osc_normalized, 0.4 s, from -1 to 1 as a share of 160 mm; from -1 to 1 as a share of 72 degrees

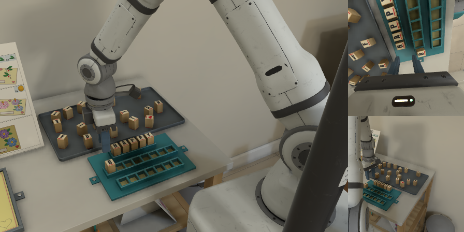R 444 302 73, -1 0 -100, -100 7 1, 34. Base. Camera -284 480 670, 73 -38 -57, -43 -90 5

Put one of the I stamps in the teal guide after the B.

[0.659, 0.000, 0.022, -0.003, -0.002, -0.229, 0.39, 0.000, 0.000, 0.000]
